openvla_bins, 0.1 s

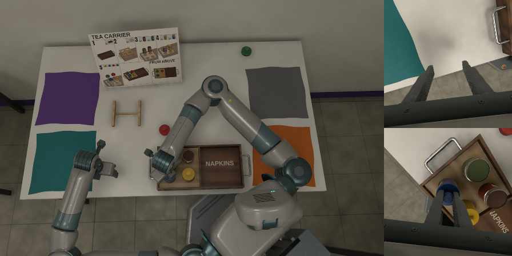R -103 205 1301, 0 32 95, 71 -66 22, 21. L -366 197 1261, 0 32 95, 99 14 -5, 67. Base. Camera 1417, 0 -32 -95

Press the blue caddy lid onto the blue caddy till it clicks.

128 128 129 128 128 128 0 128 128 128 128 128 128 134 128 128 128
